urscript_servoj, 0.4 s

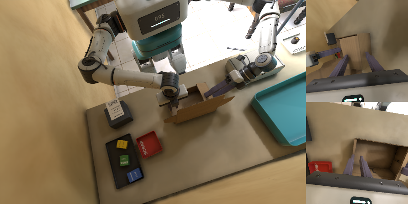R joints 106 23 -106 86 -74 83 -116, 495 -96 82, 0 -1 -100, 6 100 -1, 22. L joints 87 47 -94 81 137 -62 16, 517 101 81, -5 -76 -64, 5 64 -76, 69. Torso joints 292. Base. Camera 753 -166 846, -39 -2 -92, 35 92 -17
servoj([1.8567, 0.4010, -1.8416, 1.5091, -1.2990, 1.4415, -2.0229]) # right
rq_move(211) # right
servoj([1.5178, 0.8120, -1.6489, 1.4222, 2.3871, -1.0826, 0.2745]) # left
rq_move(117) # left
set_torso([0.292])
set_base([0.000, 0.000, 0.0000])

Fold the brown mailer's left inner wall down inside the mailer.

servoj([1.8342, 0.4069, -1.8519, 1.5108, -1.3111, 1.4154, -2.0273]) # right
rq_move(212) # right
servoj([1.7133, 0.6901, -1.8289, 1.4623, 2.1962, -1.0960, 0.5133]) # left
rq_move(159) # left
set_base([0.000, 0.000, -0.0003])
